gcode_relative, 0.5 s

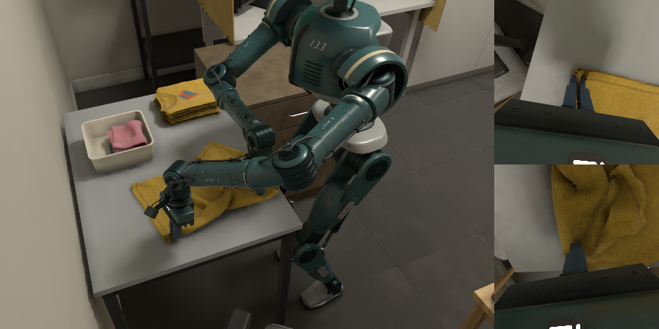R 304 126 21, -1 -1 -100, 18 -98 0, 0. L 588 184 20, 17 3 -98, 21 -98 0, 4. Base. Camera 694 967 988, -28 -68 -68, -92 38 0

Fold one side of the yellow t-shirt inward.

T1 G91 G1 X0.0 Y0.2 Z-6.9
T2 G91 G1 X0.0 Y0.0 Z0.0 A0.0 B0.0 C0.0 S2.7
